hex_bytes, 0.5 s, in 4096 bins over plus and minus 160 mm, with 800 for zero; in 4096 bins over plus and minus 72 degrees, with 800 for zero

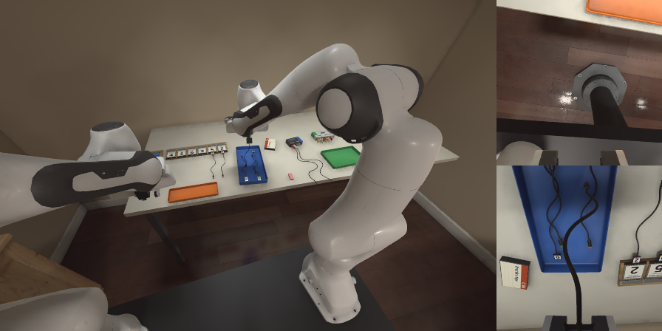R -7 501 764, -3 96 28, -99 0 -11, 17. L -350 516 398, 0 100 0, 93 0 36, 30. Camera 720, 0 68 73, 100 0 0

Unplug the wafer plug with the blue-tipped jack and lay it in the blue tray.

84A814A1D800800800FFA8008008008008008009FC
